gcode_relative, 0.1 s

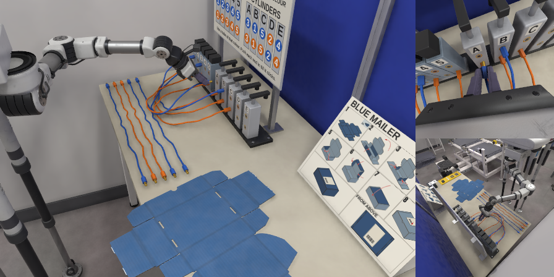R 851 212 129, 70 -5 -72, -7 -100 0, 14. Base. Camera 447 -968 847, 26 73 -63, 94 -33 0

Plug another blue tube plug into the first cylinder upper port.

G91 G1 X2.9 Y0.7 Z-4.3 A-0.1 B0.0 C1.9 S0.4
